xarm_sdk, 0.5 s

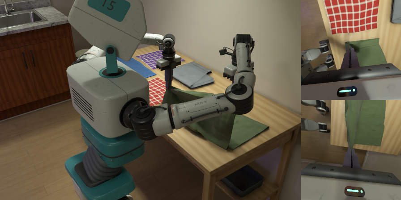R 532 -213 1072, 1 0 -100, 100 -4 1, 2. L 520 224 950, 0 0 -100, 100 -3 0, 4. Base. Camera -412 -918 1771, 49 69 -53, 81 -59 -2
right.set_servo_cartesian([532.4, -213.3, 1072.1, 179.6, 0.1, 88.0])
right.set_gripper_position(16)
left.set_servo_cartesian([520.4, 223.7, 950.4, 179.9, -0.1, 88.1])
left.set_gripper_position(25)
base.move(0.0, 0.0, 0.0)

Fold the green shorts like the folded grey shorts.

right.set_servo_cartesian([484.0, -241.1, 1071.9, 179.8, -0.1, 84.9])
right.set_gripper_position(12)
left.set_servo_cartesian([495.0, 196.9, 950.4, 179.8, -0.1, 85.1])
left.set_gripper_position(10)
base.move(35.0, 1.4, 3.1)
